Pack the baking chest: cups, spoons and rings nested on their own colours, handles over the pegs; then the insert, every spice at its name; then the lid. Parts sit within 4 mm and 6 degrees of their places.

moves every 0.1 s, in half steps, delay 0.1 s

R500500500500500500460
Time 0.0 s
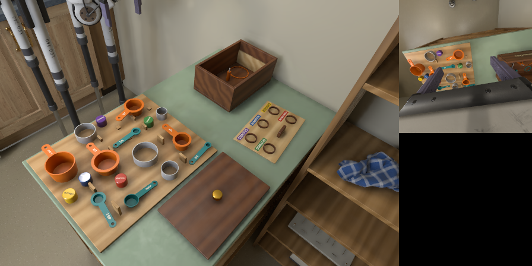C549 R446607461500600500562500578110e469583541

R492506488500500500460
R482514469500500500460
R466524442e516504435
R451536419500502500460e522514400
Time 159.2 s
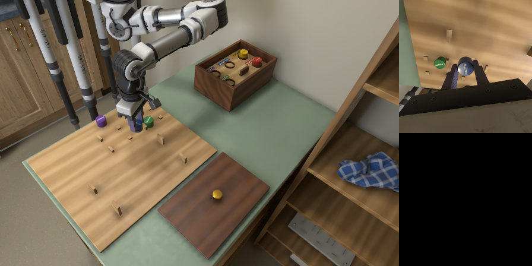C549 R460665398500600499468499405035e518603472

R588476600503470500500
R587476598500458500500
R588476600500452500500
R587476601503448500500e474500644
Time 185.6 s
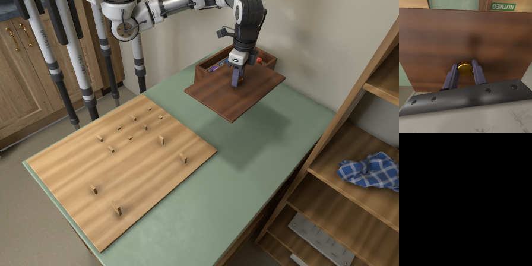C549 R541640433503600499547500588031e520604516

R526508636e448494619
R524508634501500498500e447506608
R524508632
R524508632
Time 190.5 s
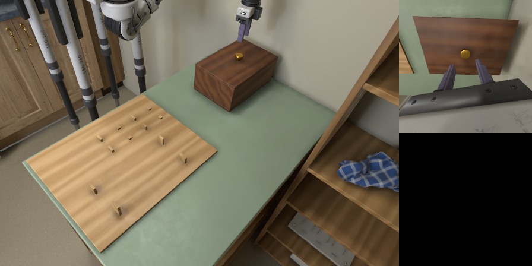C549 R550633489500600500547500588047e495600557

hold
hold
hold
hold
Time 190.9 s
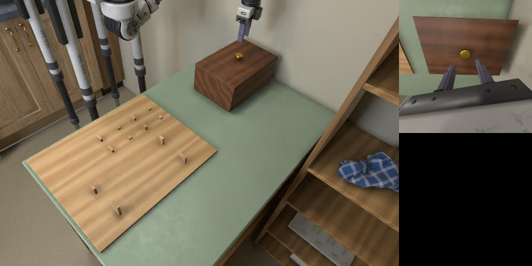C549 R550633489500600500547500588047e495600557

hold
hold
hold
hold
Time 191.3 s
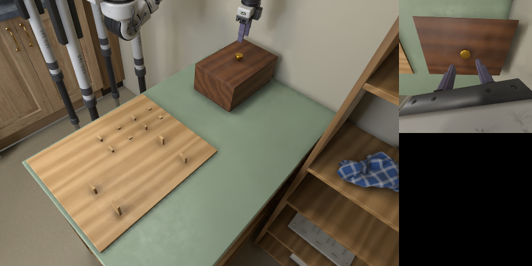C549 R550633489500600500547500588047e495600557

done
